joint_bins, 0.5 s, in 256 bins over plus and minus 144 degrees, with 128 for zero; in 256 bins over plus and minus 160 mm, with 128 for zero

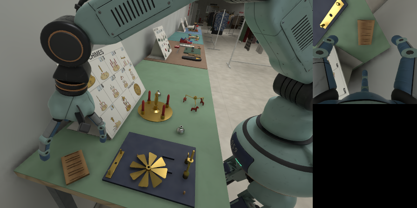R joints -10 39 72 -6 49 7, 639 104 117, 21 -2 -98, 97 12 21, 135, tips 0 -76 147, 65 38 146, -65 38 147. Torso joints 282. Base. Camera 440 390 423, -5 -84 -55, -100 1 8

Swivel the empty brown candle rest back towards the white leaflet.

129 134 121 139 127 145 245 128 128 128 128 128 128 128 128 128 128 128 128 128
